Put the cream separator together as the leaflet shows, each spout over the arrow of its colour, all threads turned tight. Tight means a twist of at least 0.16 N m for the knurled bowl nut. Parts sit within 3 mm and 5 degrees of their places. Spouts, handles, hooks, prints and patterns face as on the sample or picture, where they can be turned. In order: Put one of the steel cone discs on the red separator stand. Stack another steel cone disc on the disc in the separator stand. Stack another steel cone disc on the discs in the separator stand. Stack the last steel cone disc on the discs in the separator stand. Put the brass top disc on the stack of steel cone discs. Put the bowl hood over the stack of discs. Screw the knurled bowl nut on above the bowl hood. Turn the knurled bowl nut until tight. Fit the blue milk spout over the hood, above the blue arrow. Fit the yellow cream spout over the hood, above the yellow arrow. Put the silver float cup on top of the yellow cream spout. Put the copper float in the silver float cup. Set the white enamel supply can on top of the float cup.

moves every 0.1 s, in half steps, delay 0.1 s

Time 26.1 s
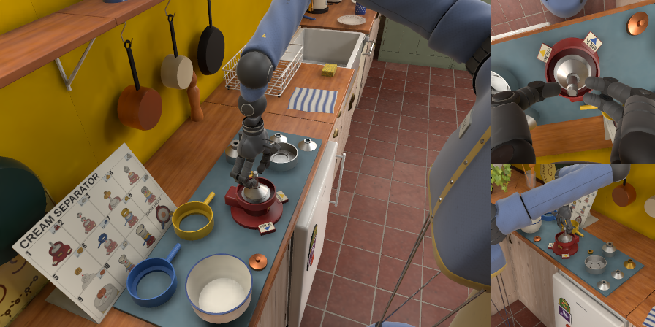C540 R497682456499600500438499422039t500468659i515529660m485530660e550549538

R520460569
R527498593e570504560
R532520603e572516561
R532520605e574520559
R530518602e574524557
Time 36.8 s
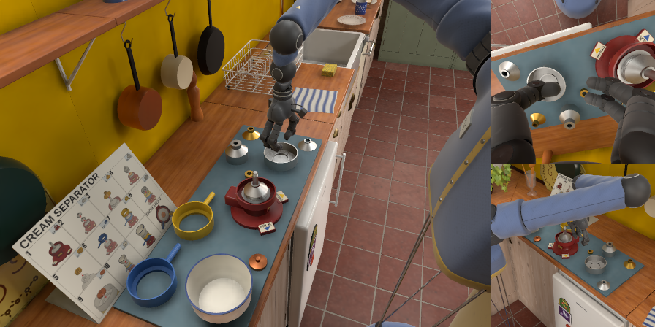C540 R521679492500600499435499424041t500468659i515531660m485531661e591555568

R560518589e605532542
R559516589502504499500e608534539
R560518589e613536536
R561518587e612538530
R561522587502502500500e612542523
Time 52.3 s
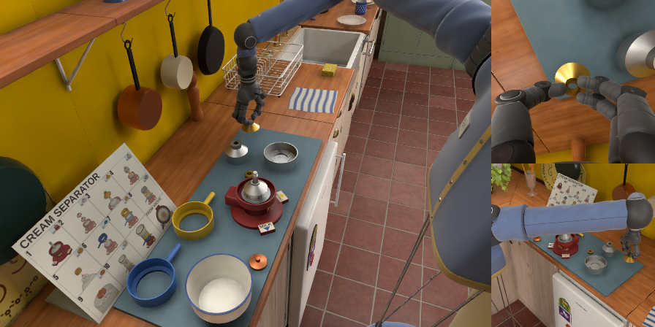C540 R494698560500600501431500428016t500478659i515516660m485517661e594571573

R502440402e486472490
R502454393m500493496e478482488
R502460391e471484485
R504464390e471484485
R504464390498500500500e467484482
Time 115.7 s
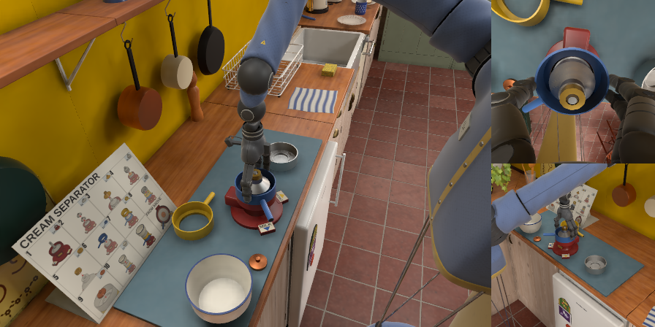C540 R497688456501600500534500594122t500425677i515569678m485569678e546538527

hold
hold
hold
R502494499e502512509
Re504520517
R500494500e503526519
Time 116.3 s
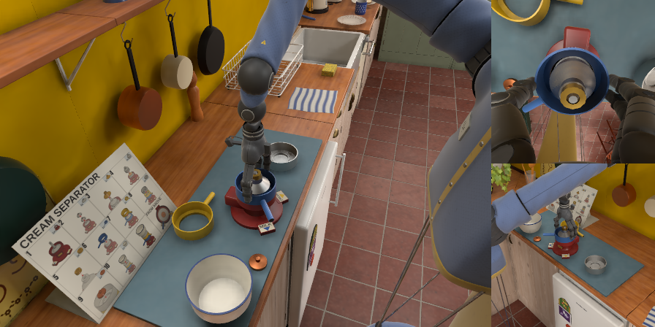C540 R498688456501600500534499594122t500425677i515569678m485569678e546538528

Re503528519
R500498498
R502500499
hold
R501498496
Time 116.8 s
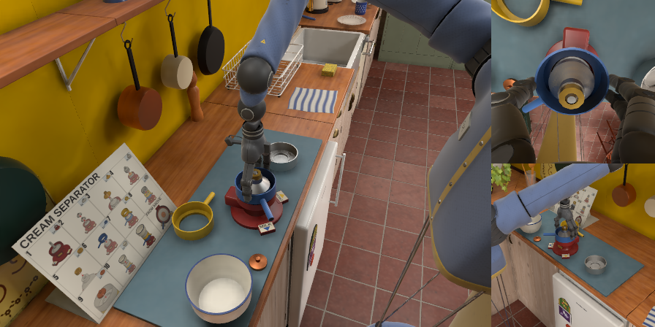C540 R497688457501600500534500594122t500425677i515569678m485569678e547542531

hold
hold
R502500499t500511502i500492501m500492501
Rt500504500i500497500m500497500
Rt500499500i500501500m500501500
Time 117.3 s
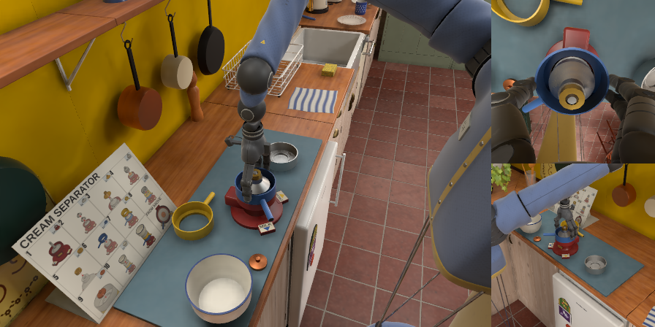C540 R497688457501600500534500594122t500425677i515569678m485569678e547542531

R501494496t500498500i500502500m500502500
R501480496t500497500i500503500m500503500
R501464496t500496500i500504500m500504500
R501442496t500490500i500512500m500512500
R499426496t500493500i500512500m500512500
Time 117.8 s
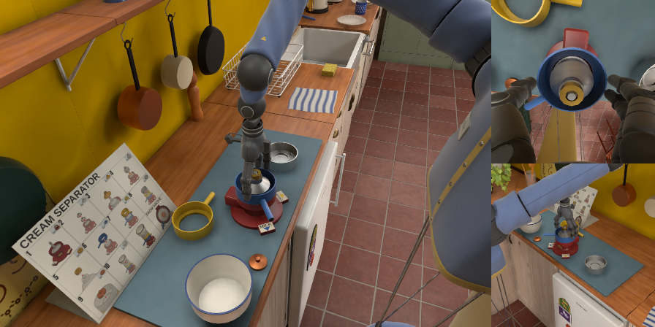C540 R497685457500600500534500594130t500421676i515573678m485573678e548540531

R480424491500506500500
R453438482500514500500i500502500m500502500e497472479
R424476473500524500500e466498461
R405514466502534500500e442528451
R399532465502542500500e433546446
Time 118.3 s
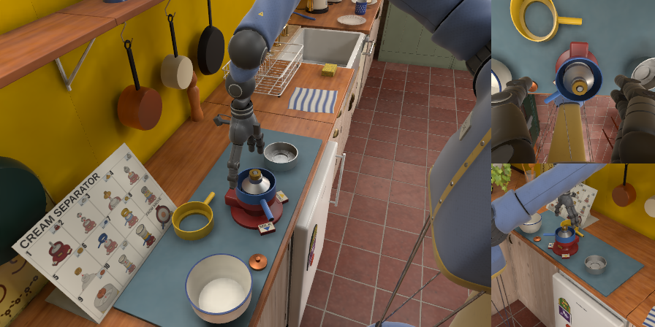C540 R488669454500600500543500590149t500414676i515585678m485585678e549532527

R399534465500544500500e436550449
R403532466500544502500e441550448
R403536468501546504500
R409548469501542504500
R418564472501534502500
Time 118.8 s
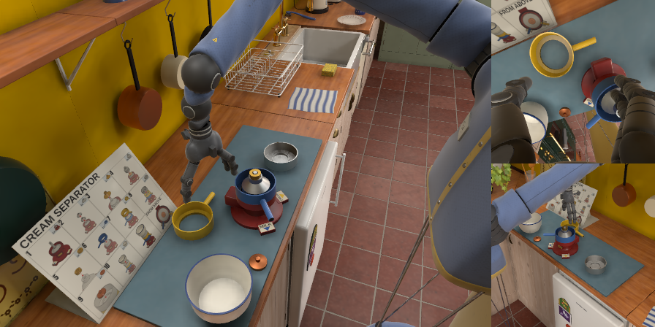C540 R461679445501600500575499566149t500414676i515585678m485585678e532544511

R444578478501522502500
R465582485501512502500
R485564494
R497542497
R502522499499500504500
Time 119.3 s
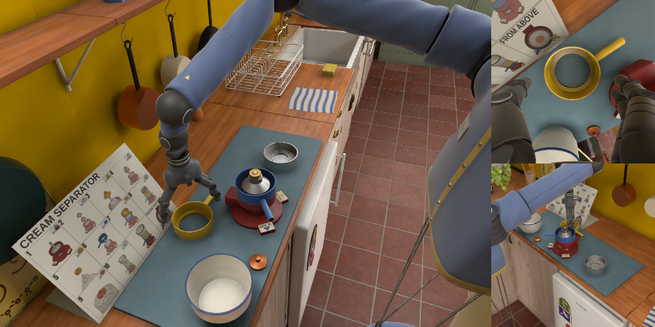C540 R446698441501600501586499551149t500414676i515585678m485585678e521561501

hold
R502498499
hold
hold
hold
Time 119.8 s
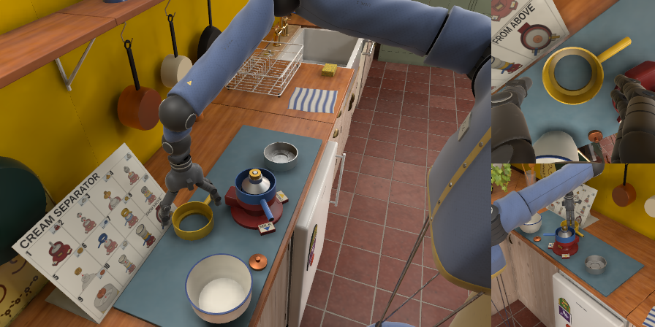C540 R446701441500600500586500551149t500414676i515585678m485585678e521564502

hold
hold
R502498499
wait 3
R501510496t500507500i500495500m500495500
R501522496
R501530496500500498500t500505500i500495500m500495500
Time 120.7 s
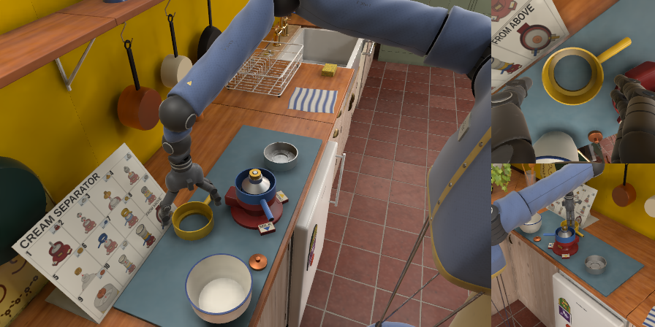C540 R446701441500600500586500551148t500414676i515584678m485584678e521564502

R500528498t500502500i500495500m500495500e491518487
R500520498i500495500m500495500e494514492
R501510496t500502500i500495500m500495500
R503504497t500503500i500495500m500495500
R503502497t500504500i500495500m500495500
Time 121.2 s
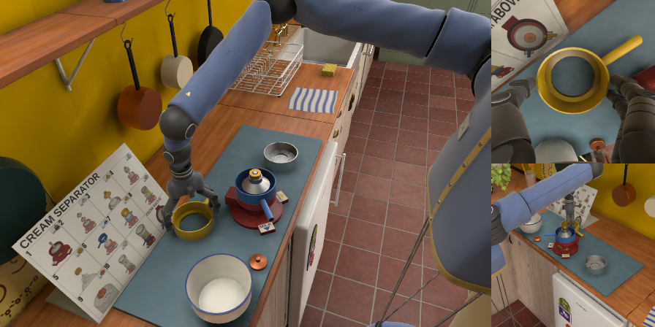C540 R446709441501600500586499551130t500422676i515574678m485574678e519568501

Rt500504500i500495500m500495500
Rt500499500i500499500m500495500
Rt500503502i500497501m500497501
Rt500509502i500494501m500495501
Rt500515502i500490501m500492501
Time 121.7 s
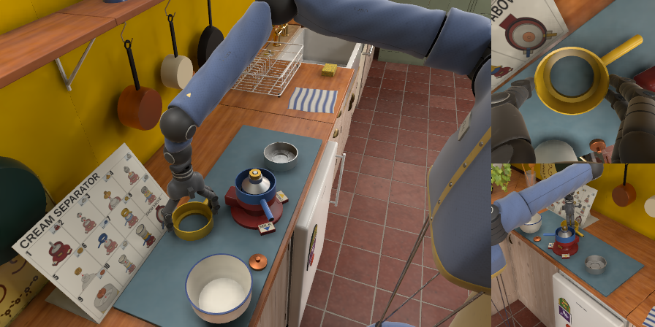C540 R446709441501600500586499551124t500424677i515570678m485570678e519568500

hold
Rt500514501i500488501m500489501
hold
R500496498
R500486498
R503472497500500502500
R505450497
R508428500500502500500
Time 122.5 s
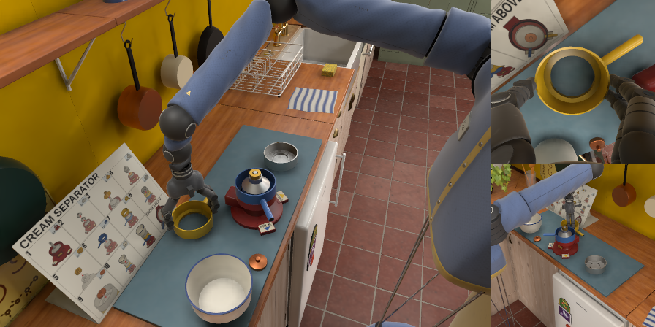C540 R446708441501600500586499551122t500426677i515570678m485570678e520567501

R516408502500510500500
R529400507500518500500
R545398511500526500500e535444535
R558404516500532498500e541446541
R572416518500534498500
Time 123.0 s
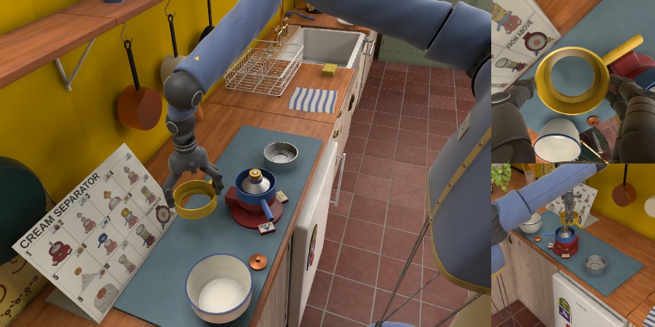C540 R453684443499600500592501540122t500426677i515570678m485570678e527553509

R583426523500536498500
R589436524500538498500
R595442525500538498500
R599446524500536498500e559474560
R597450524500534498500e560476556
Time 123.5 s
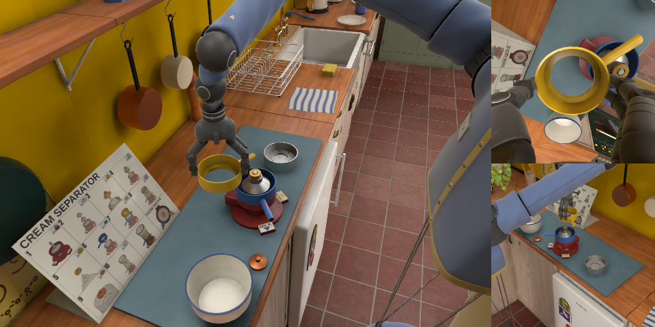C540 R475665449499600500600501507122t500426677i515570678m485570678e542543526

R597472524501530496500e555492555
R589504524499524496500e545510550
R558544514
R524572504500504498500
R505570497501502496500
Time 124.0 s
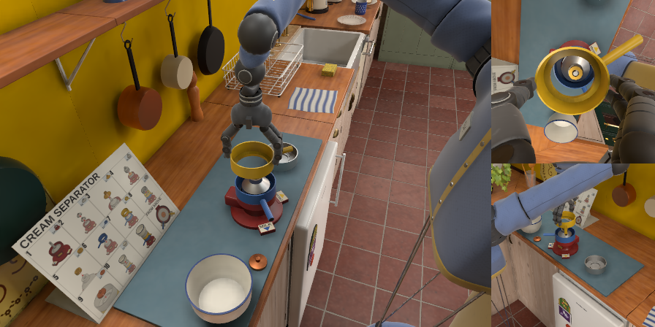C540 R497663456499600500599501484122t500426677i515570678m485570678e555542539

R501546496
R503518497
R507502498
hold
hold
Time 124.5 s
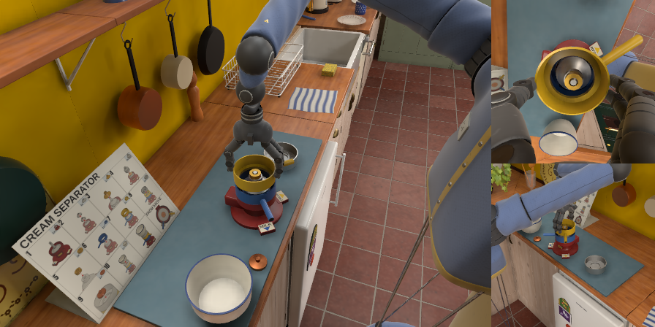C540 R498674456500600500598500483122t500426677i515570678m485570678e552549539

hold
hold
R499498496
R499496496
hold
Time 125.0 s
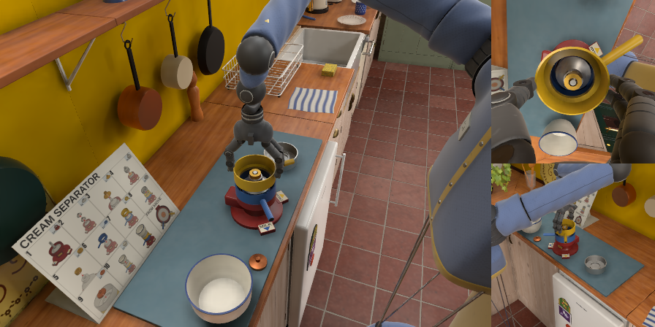C540 R498674456500600500598500483122t500426677i515570678m485570678e552549539

R501496496
hold
hold
R502504499
R504512499
R505512497
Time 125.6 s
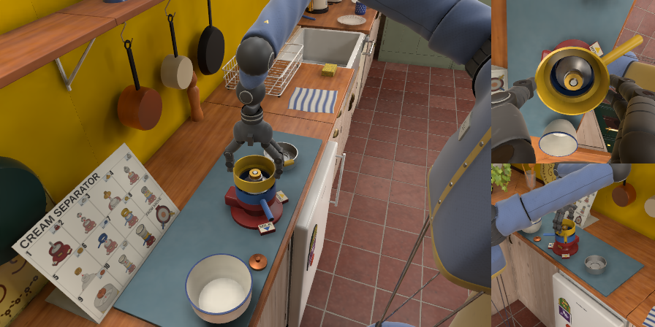C540 R497675456500600500598500483122t500426677i515570678m485570678e551549539

R505508497e500504502
R503508497
R501506496
R501502496
hold
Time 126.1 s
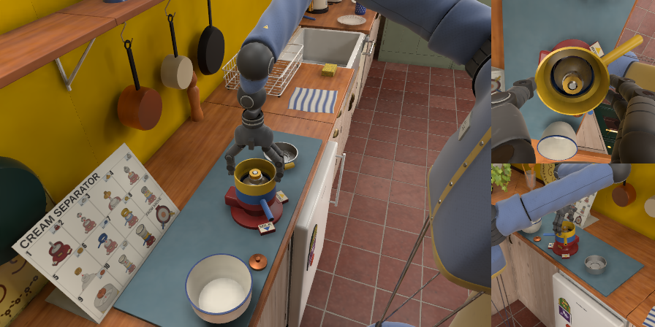C540 R498678456500600500598499483122t500426677i515570678m485570678e551551539

hold
hold
hold
R503498497
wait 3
R502500499t500507501i500494501m500495501
Rt500499500i500500501m500500501
Rt500499500i500502500m500502500
R501496496501500502500t500498500i500502500m500503500
R503484497t500497500i500503500m500504500
R503470497500498502500t500493500i500508500m500508500
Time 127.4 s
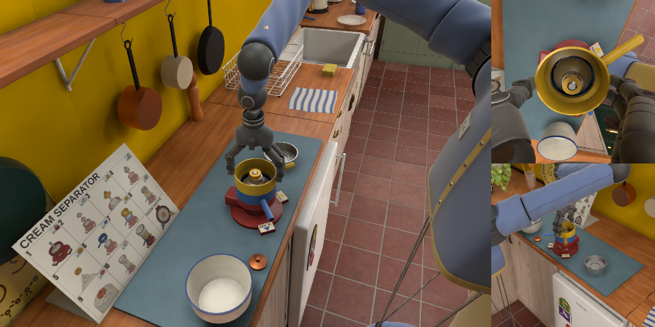C540 R498678456500600500598500483127t500423676i515572678m485572678e551551539

R503450503t500492501i500512500m500511500
R507442514t500494500
R520464544e547484534
R533494574e565500555
R539514592e574516566
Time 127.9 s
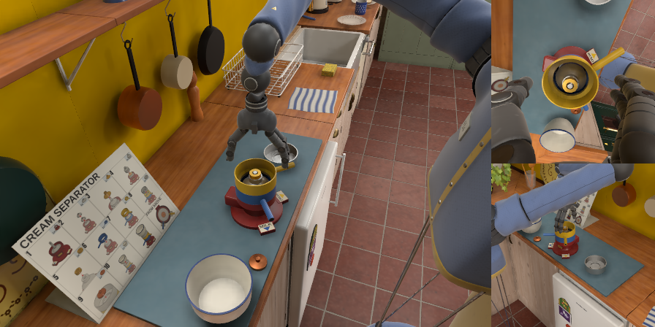C540 R501669463499600500599501483148t500414677i515585678m485584678e558545543

R539522594e573526563
R537524592e574528559
R538524590e575528556
R540524590e579528555
R540524590502502500500e580528551
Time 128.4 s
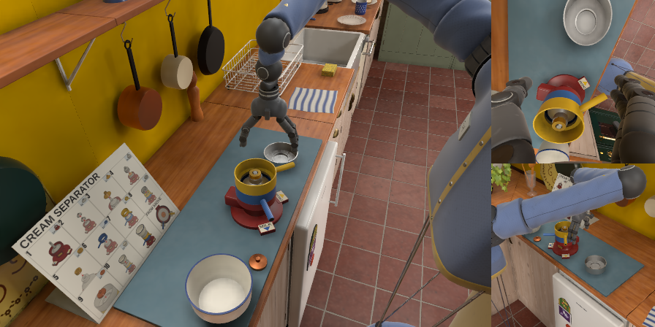C540 R510675486499600499599501484148t500414676i515585678m485584678e578550560

R538524590
R538530590
R534546580
R528560569e547540526
R520570546
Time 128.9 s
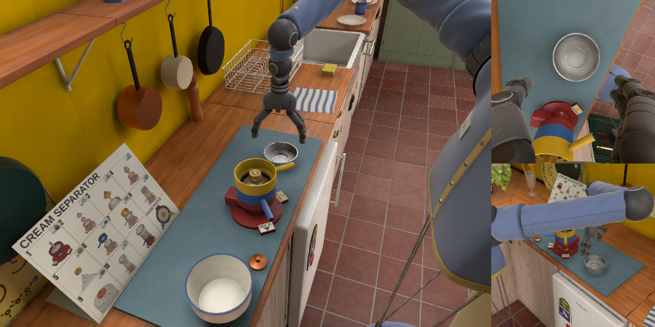C540 R520686512499600499599501483148t500414676i515585678m485584678e599559572

R512570526
R506556508e500548508
R503538503e504550509
R504518499e508538508
hold
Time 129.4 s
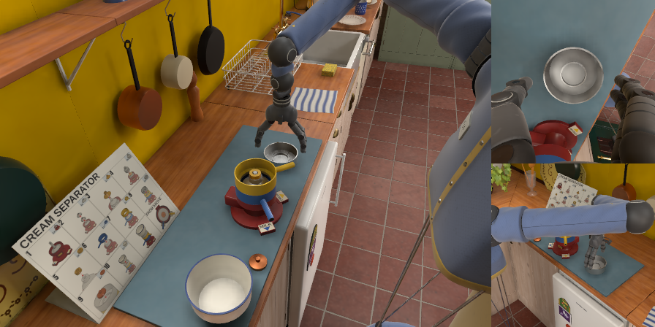C540 R522701518499600500598501483148t500414676i515585678m485584678e602570575

hold
hold
R499496496
hold
hold
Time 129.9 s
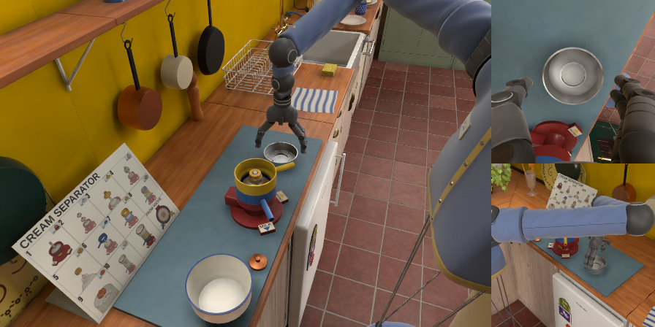C540 R523701518499600500598501483148t500414676i515585678m485584678e602572576

R499496498
hold
R501496496
hold
hold
R503510497500500498500t500506500i500495500m500496500
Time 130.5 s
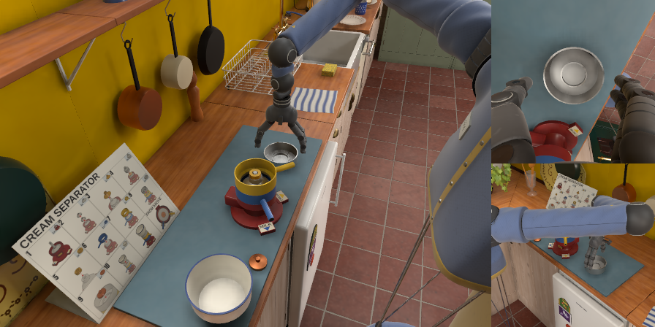C540 R522701518499600500598501483148t500414676i515585678m485584678e602572576

R502524499
R502530499i500496500m500496500
R502528499t500502500i500496500m500496500
R502520499t500502500i500496500m500496500
R503510497t500502500i500496499m500496499
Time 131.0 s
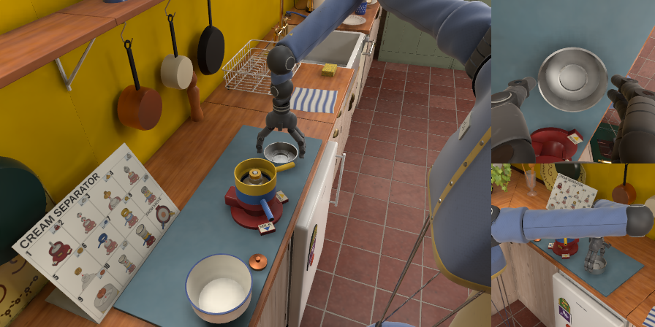C540 R523708518500600500598500483135t500421677i515578679m485578679e600575575

R503504497t500503500i500496500m500497500
Rt500503500i500496500m500496500
R500498498t500503500i500495500m500495500
Rt500503500
Rt500499500i500500499m500501500
Rt500504501i500497501m500497501
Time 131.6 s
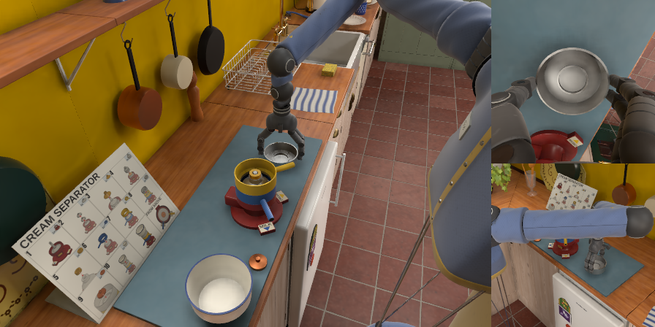C540 R523709518500600500598500483125t500424677i515571678m485572678e600576575

Rt500509502i500493501m500493501
Rt500513502i500490502m500490501
R501498496
Rt500513501i500489501m500489501
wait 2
R502498499
R504500499
hold
R503498497
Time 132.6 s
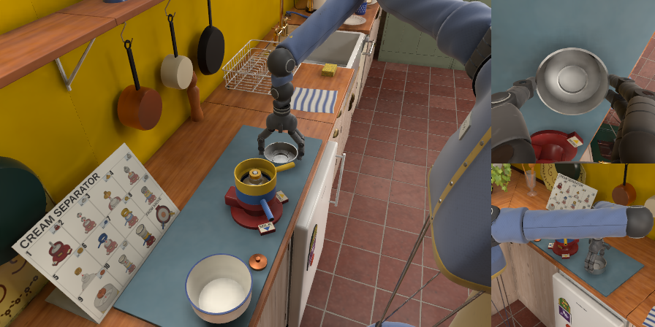C540 R523709518500600500598500483122t500426677i515570678m485570678e600576575

hold
hold
R501488496
R501474496e502486499
R499452496
R498432493
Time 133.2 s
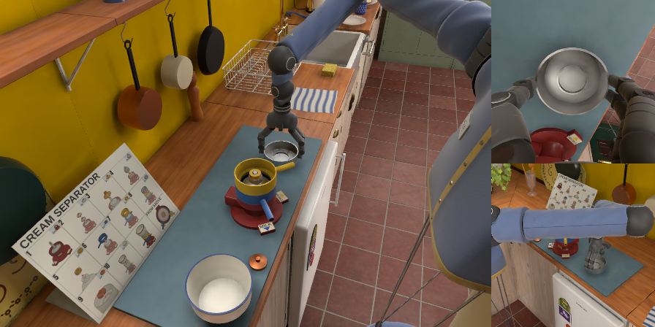C540 R523706518500600500598500483122t500426677i515570678m485570678e600575575

R497414487500500498500
R492400475e500454492
R486398464e491448487
R481400452e480448483
R476408440e466452477
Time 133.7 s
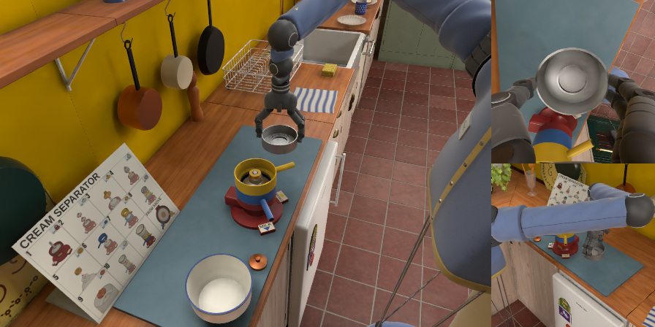C540 R521685514500600500598500483122t500426677i515570678m485570678e601564574

R472420429e454450470
R471432419e441430455
R468442412e436430449
R465452407e432450448
R464460405e431470452
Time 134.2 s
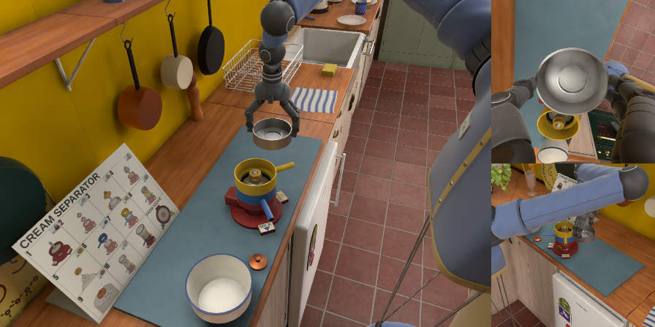C540 R513664492501600500598499483122t500426677i515570678m485570678e587547563

R464464405e430474448
R464466403
R463470400
R464476403
R471504419e440502452
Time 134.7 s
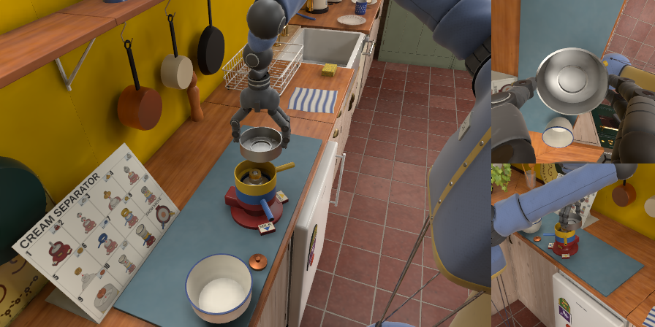C540 R503657469501600501598499483122t500426677i515570678m485570678e567538548

R480532437e449516465
R490542465
R497534487
R502518499500500502500
hold
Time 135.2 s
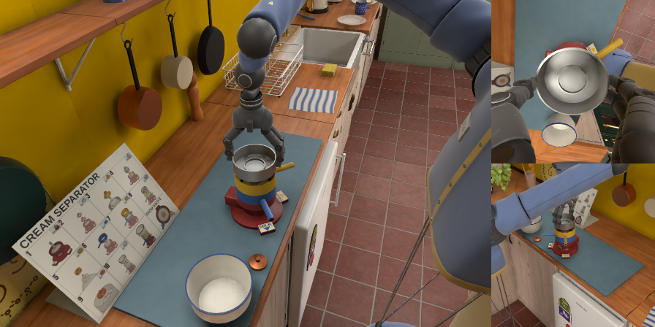C540 R498664456501600500598499483122t500426677i515570678m485570678e555541538

hold
hold
hold
hold
R500506498
